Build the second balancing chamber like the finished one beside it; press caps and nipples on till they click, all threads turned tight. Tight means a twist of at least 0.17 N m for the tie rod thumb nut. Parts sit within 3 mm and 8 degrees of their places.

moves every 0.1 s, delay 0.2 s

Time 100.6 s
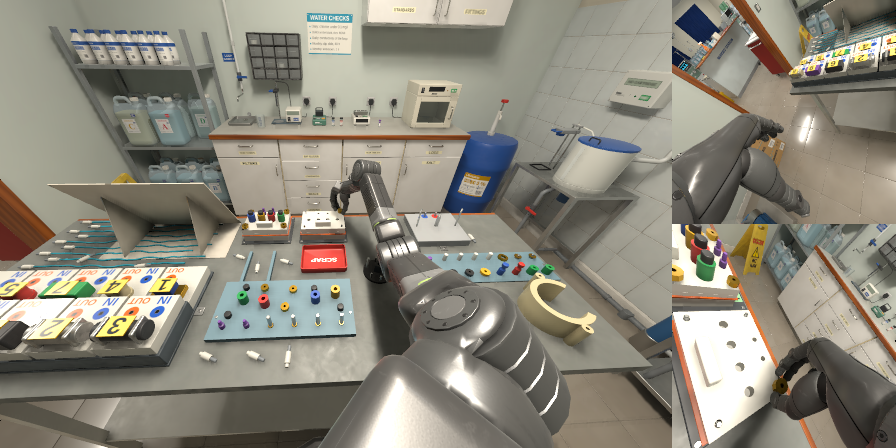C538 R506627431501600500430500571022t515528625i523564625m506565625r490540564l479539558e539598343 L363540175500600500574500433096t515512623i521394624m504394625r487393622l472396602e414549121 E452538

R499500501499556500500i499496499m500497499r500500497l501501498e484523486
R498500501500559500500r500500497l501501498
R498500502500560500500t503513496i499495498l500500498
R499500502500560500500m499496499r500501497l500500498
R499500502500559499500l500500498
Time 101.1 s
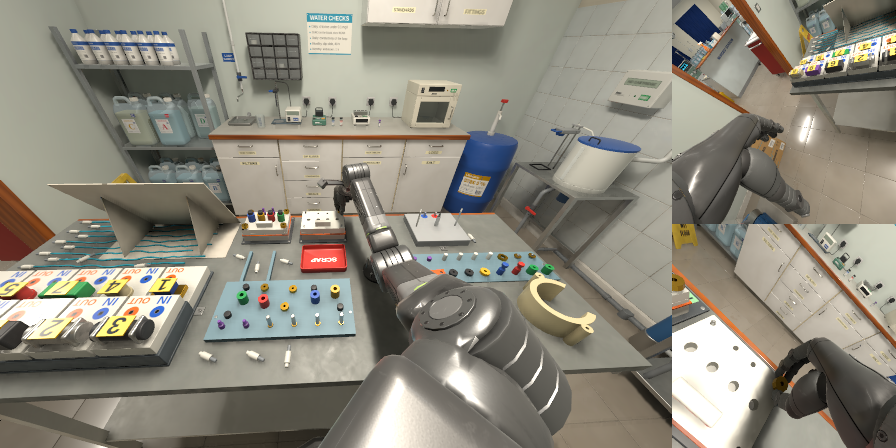C538 R506627431500600500486500599015t514531624i523562625m507562624r490541560l479540555e534606339 L363540175500600500574500433096t515512623i521394624m504394625r487393622l472396602e414549121 E452538

R499499502500555499500
R499499502500547499500t504513496i500495499r500501498l500501499
R499499502500542499500
R500499501500532499500
R500499501500518499500t505513497r499501499l500501499
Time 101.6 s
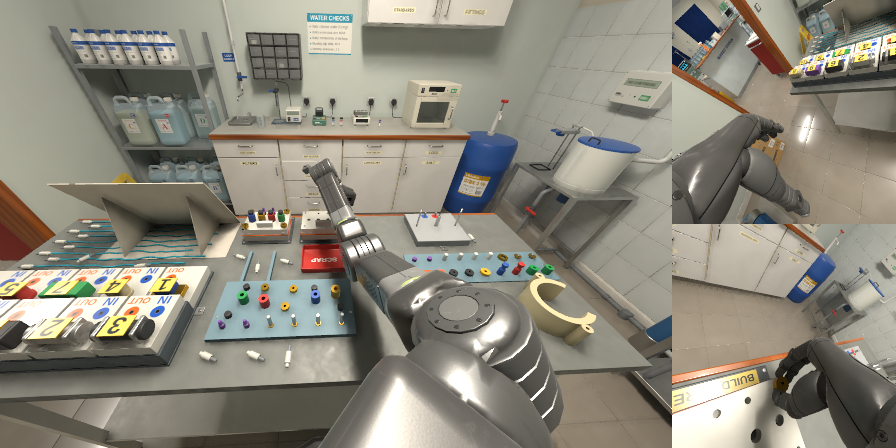C538 R506627431499600500574501567015t514532624i523562624m506561624r490542557l479540552e516597342 L363540175500600500574500433096t515512623i521394624m504394625r487393622l472396602e415549121 E452538

R500499501
hold
hold
R500499502500486500500t503510497i499496499
R500499501500471500500t501504499i500498499m500499499
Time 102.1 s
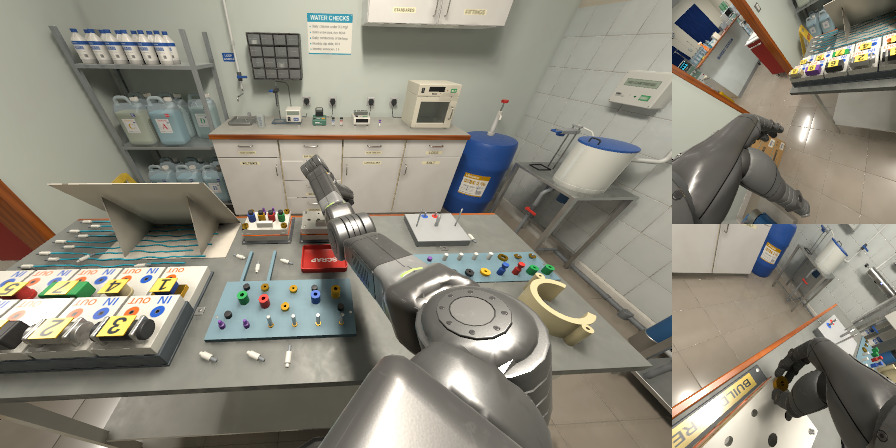C538 R506627431500600500590500543015t515532624i524562625m505562624r490543556l478542551e510586346 L363540175500600500574500433096t515512623i521394624m504394625r487393622l472396602e415549121 E452538

R500499501501463500500t500499500i500501500m500501500
R500500502501456500500t499498500i500502500
R500500502500447500500t499498500i500502500m500502500
R500500501500443500500t500499500i500502500m500502500e542518493
R501499500500442500500
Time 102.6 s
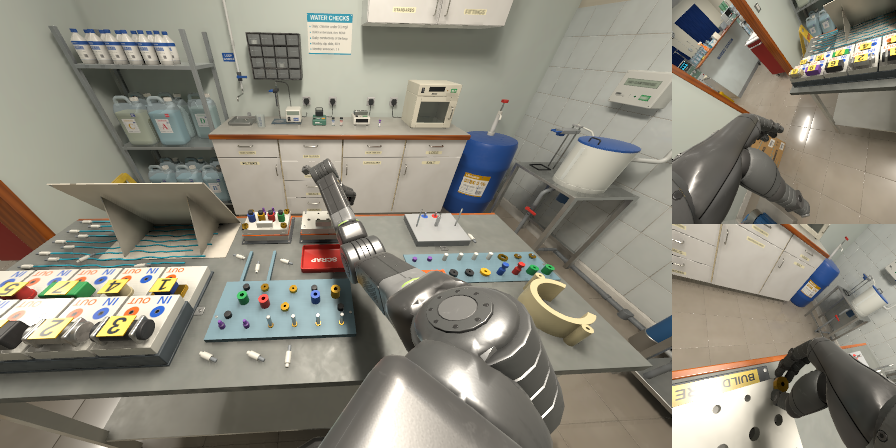C538 R506627431500600500558500582018t516530624i524563625m505563624r490543556l478542551e519601340 L363540175500600500574500433096t515512623i521394624m504394625r487393622l472396602e415549121 E452538

R502500500500442500500t499499500m500499500
R502500500500442501500t498501500i500500501m501500501r500498510l501497509
R501500501499444501500t499501500i500497501m501497501
R501499501500448501500m501497501
R500500501500481501500t500506499i499500500m500500499l500500502
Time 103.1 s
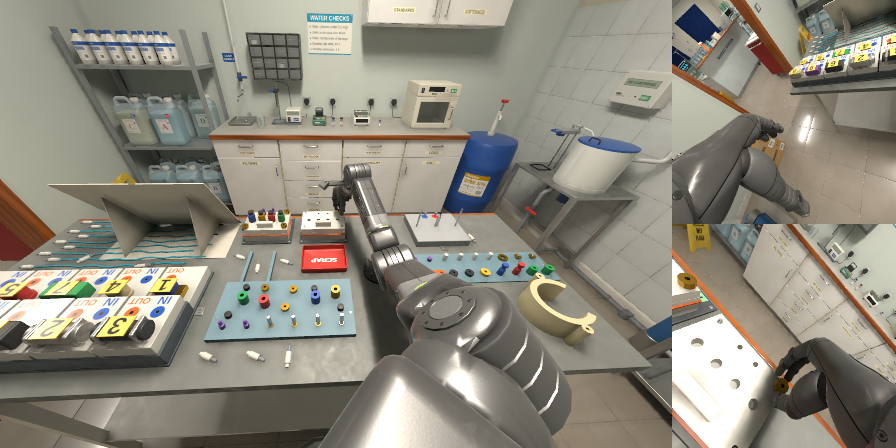C538 R506627431501600500459500591021t516528625i524565625m505564624r490542558l478541553e537604340 L363540175500600500574500433096t515512623i521394624m504394625r487393622l472396602e415549121 E452538

R500500501500523500500t500511497i499499498m500499498r500500499l500501498
R499501499499548500500t501515496i499497498m500497498r500500497l501500497e492528484
R499500499500556500500t502515496l501501497
R498500501500558500500t503514496i500496499m500497499r500500497l501501497
R497500502500560500500i499494499m500496499r500500497
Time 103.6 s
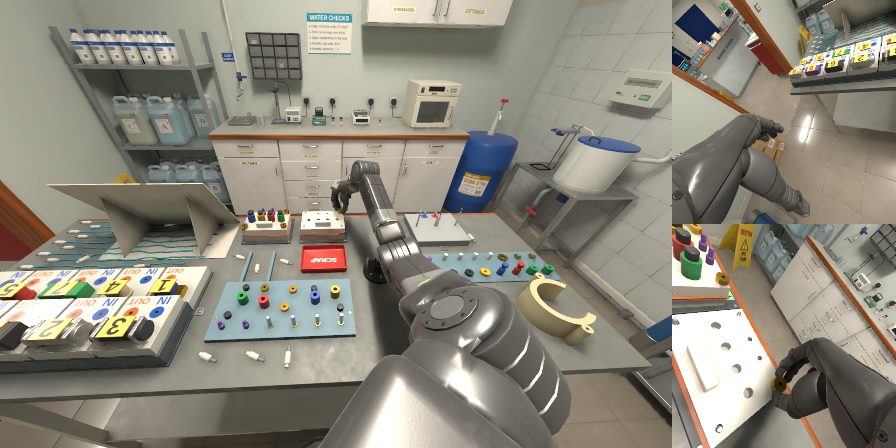C538 R507627431500600500452500588016t513531624i523562624m506562624r490541564l478539558e538603341 L363540175500600500574500433096t515512623i521394624m504394625r487393622l472396602e414549121 E452538

R497500502500559500500t506513497i499495499l500500498
R498500502500559499500t509513497r500501497l500500498
R498499502500553499500l500501498
R498499502500545499500t509514496r500501497l500501498
R498500502500540499500t509513496
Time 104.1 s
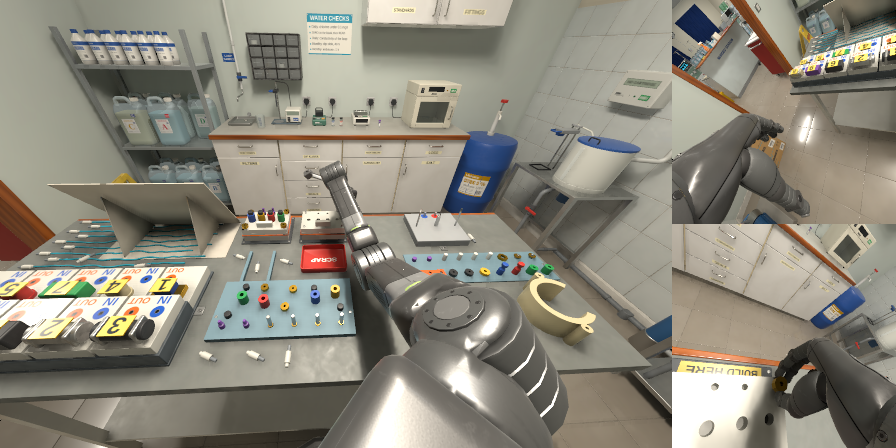C538 R507627431499600499551501586014t510532624i523561625m506561624r490541560l479540554e522603340 L363540175500600500574500433096t515512623i521394624m504394625r487393622l472396602e414549121 E452538

R498499502501519499500t504506498i500498499m500498499r500500499
R498499502501490499500t500499500i500499500m500499500r500500501l500499501
R499500503500470500500i500501500m500501500
R499500502500459500500t500498500m500501500
R500499501500451500500t504500501m500501501r500499503l501500502
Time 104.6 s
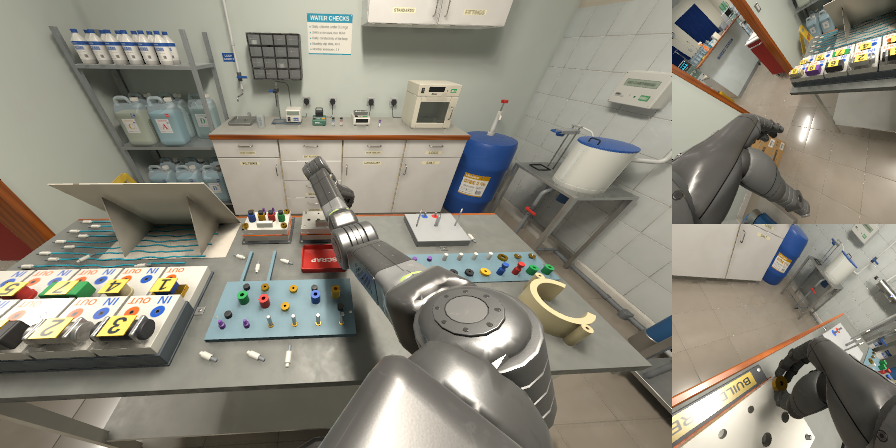C538 R507627431500600500582500557016t511532624i523562625m506562624r490542558l478541552e513593344 L363540175500600500574500433096t515512623i521394624m504394625r487393622l472396602e415549121 E452538

R500500500500445500500t505504500r500499507l501499506
R501499500500445500500t504509498i500498500m500496499r500499505l501499504
R501499500500472500500t503515496i499495499m500494498r500501500l500501500
R502500501500515500500t501515495i499494498m500494497r500500497l501501497
R501500502500546500500t499515496r500500497
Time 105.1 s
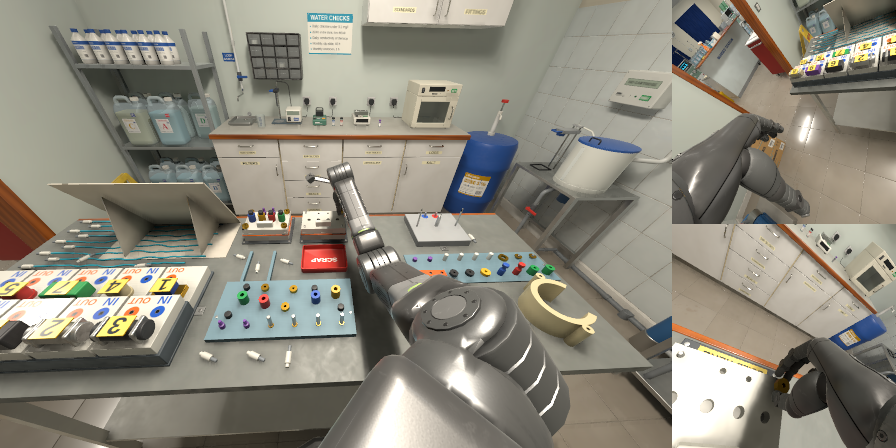C538 R506627431500600500509500600018t515530625i523563625m506563625r490540564l479539558e529606338 L363540175500600500574500433096t515512623i521394624m504394625r487393622l472396602e415549121 E452538

R500500502500557500500i500496499m499494498r500500497l501501498
R501499501500553500500m499493498l500500498
R501499501500545499500t502509497i500500501m499494498r500501497l500500498
R502500501500539499500l500500498
R502499500500528499500t503508498r500501497l500501498
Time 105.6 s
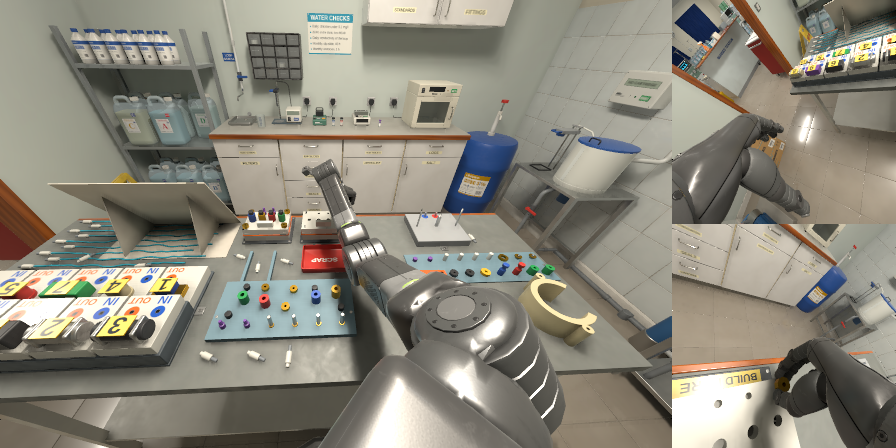C538 R506627431499600500566501575014t513533624i523560624m506564626r490541560l479540554e517599341 L363540175500600500574500433096t515512623i521394624m504394625r487393622l472396602e415549121 E452538

R501499499500513500500t505510497i500499499
Rt505510498m500495498l500501499
Rt505511497i499497499m500494498r499501499
Rt505512497
Rt504509498i499497499m500495498r500501500
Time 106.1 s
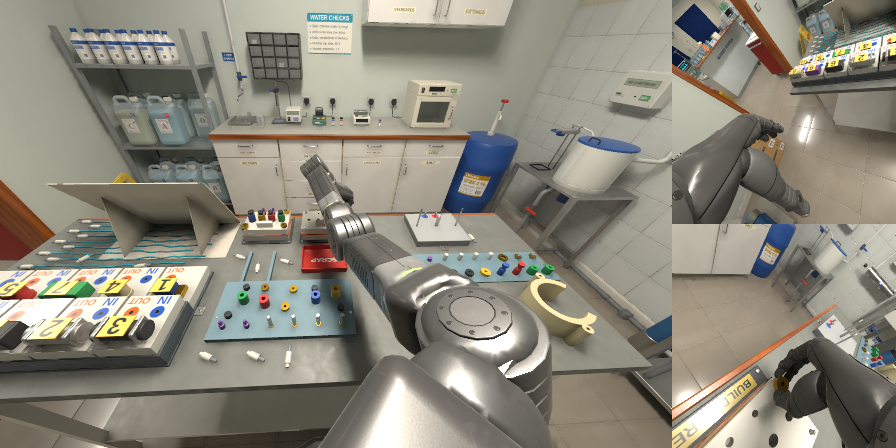C538 R506627431500600500590500543015t512532624i524561625m506563625r490542556l478541551e509586345 L363540175500600500574500433096t515512623i521394624m504394625r487393622l472396602e415549121 E452538

Rt501503499i500499499m500499499r501500500
Rt500499500i500501500m500501500r501499500
Rt500498500i500502500m500501500r500499500
Rt501498500i500502500m500502500
Rt501498500i500503500m500503500
Rt500497500i500504500m500504500
Rt501497500i500503500m500502500r500499502l500499501
Ri500502500r500499504l500498504
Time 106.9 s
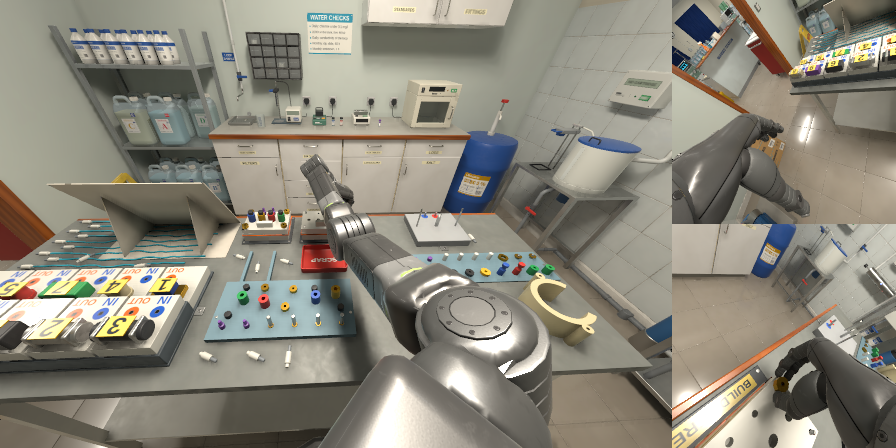C538 R506627431500600500590500543020t512529624i524563625m506566625r490542556l478542551e509586345 L363540175500600500574500433096t515512623i521394624m504394625r487393622l472396602e415549121 E452538

Rt502498500l500499503
Rt502499500i500501501r500499506l501499505
R500499500
R500496500i500501500r500500504l501499504
R500488500r500500502l500500502
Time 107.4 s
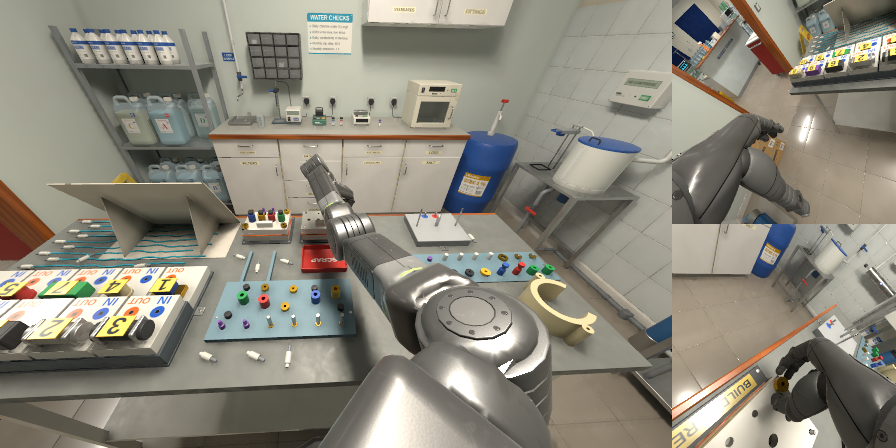C538 R506627431500600500590500543026t514526624i524567625m506568625r490541561l478540555e509586345 L363540175500600500574500433096t515512623i521394624m504394625r487393622l472396602e415549121 E452538

R501478500r500500502l500500502
R501467500
R500461498
R499463486500497500500
R498472472500494500500
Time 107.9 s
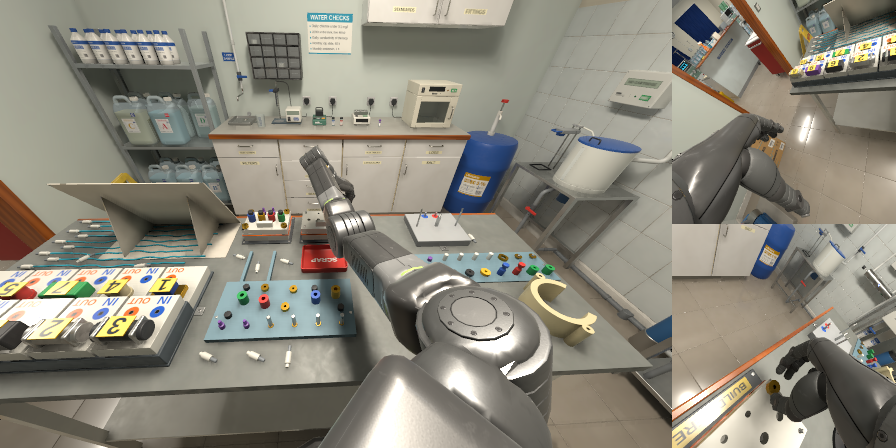C538 R506619431500600500590500543027t515526624i524568625m506568625r490540566l479539559e509584346 L363540175500600500574500433096t515512623i521394624m504394625r487393622l472396602e415549121 E452538

R496486458500490500500
R495495452499489500500e504547476
R494500449499488500500e488544468
R495501452499489500500e476536464
R497502461499492499500e476525468
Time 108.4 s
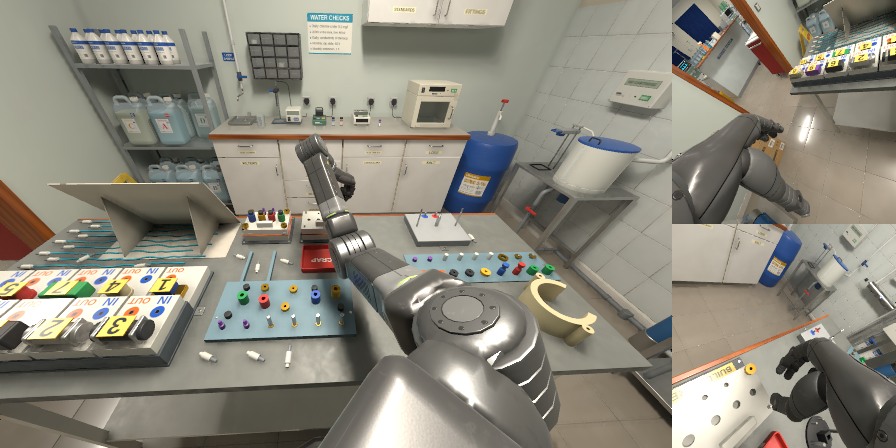C538 R505606416500600501584500554027t515526624i524568625m506568625r490540566l479539560e511598340 L363540175500600500574500433096t515512623i521394624m504394625r487393622l472396602e415549121 E452538

R499502474499495499500e484515479
R500502487e492507489
R501502497499499500500
hold
hold
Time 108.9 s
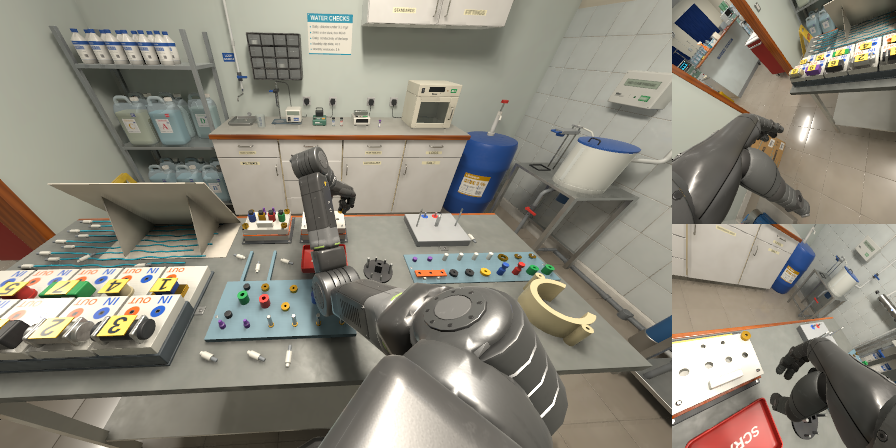C538 R503606399500600501577500564027t515526624i524568625m506568625r490540566l479539560e502610327 L363540175500600500574500433096t515512623i521394624m504394625r487393622l472396602e415549121 E452538

hold
hold
hold
R501499500
hold
R501500501
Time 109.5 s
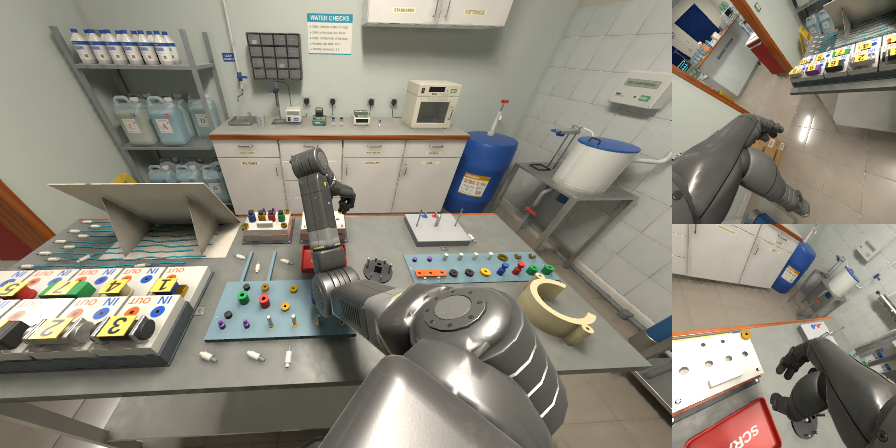C538 R503607399500600500576500565027t515526624i524568625m506568625r490540566l479539560e502610327 L363540175500600500574500433096t515512623i521394624m504394625r487393622l472396602e415549121 E452538

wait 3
R501497501e496496498 L501496501e503495499
R501489501e491488495 L501489501e506485497
R500480500e488478494 L501480500e507476496
R500475500e488473494 L501474500e504473498
R501475501e489472495 L501473501e501474500
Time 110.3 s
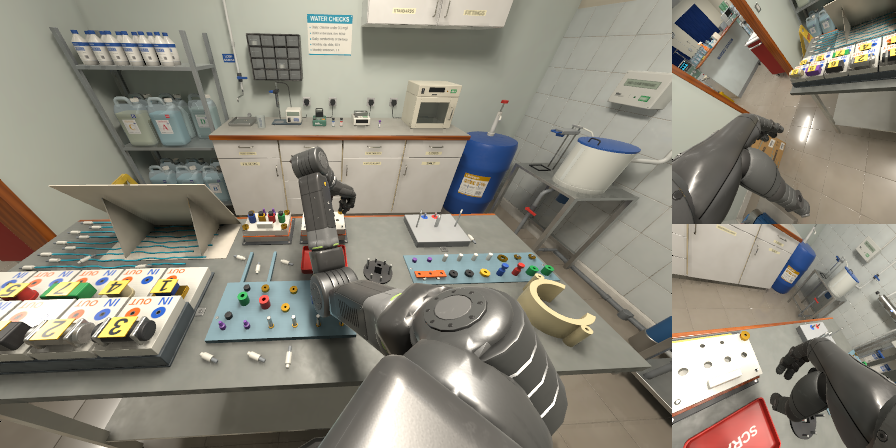C538 R503606399500600500576500565027t515526624i524568625m506568625r490540566l479539560e500610326 L363539176500600500574500433096t515512623i521394624m504394625r487393622l472396602e416548121 E452538

R501478501e490474495 L500475502e501475500
R500481501e491476494 L500479502e503476498
R500487501e492479492 L500485502e509477495
Re494488493 Le508486495
hold
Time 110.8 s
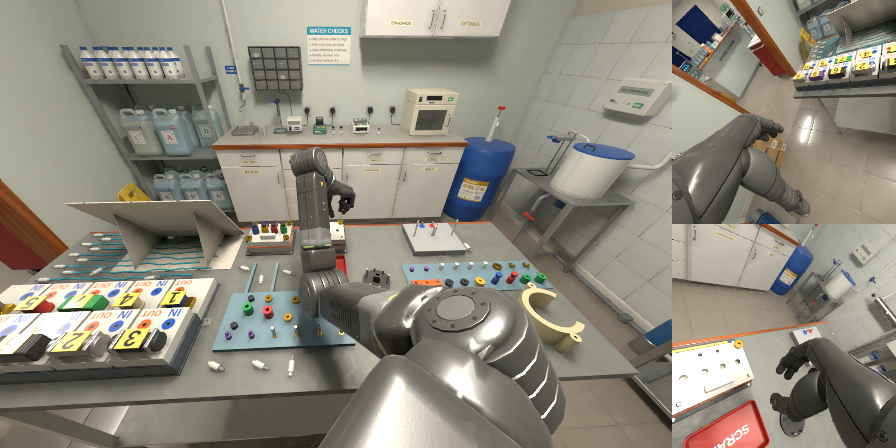C538 R501605400500600500576500565027t515526624i524568625m506568625r490540566l479539560e493607325 L361538177500600500574500433096t515512623i521394624m504394625r487393622l472396602e415545122 E452538

hold
hold
hold
hold
B504505500
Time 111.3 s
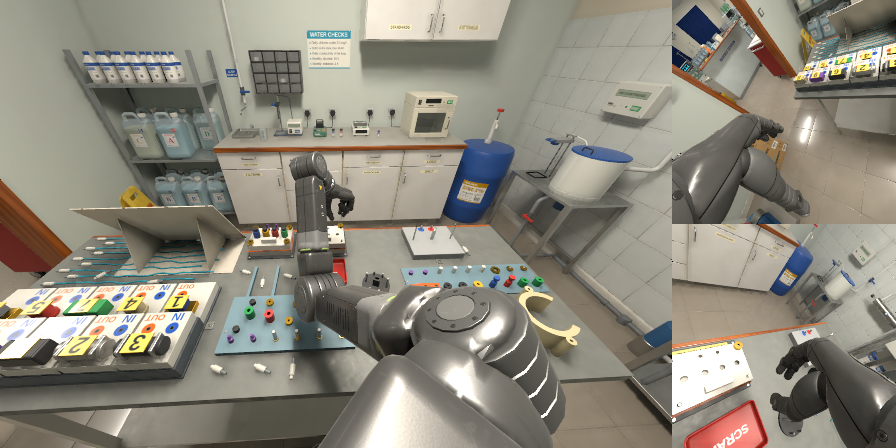C538 R501607400500600500576500565027t515526624i524568625m506568625r490540566l479539560e491608323 L361540177500600500574500433096t515512623i521394624m504394625r487393622l472396602e417545121 E452538

B513515500
B524526499
B532533499
B534536498
B530532499
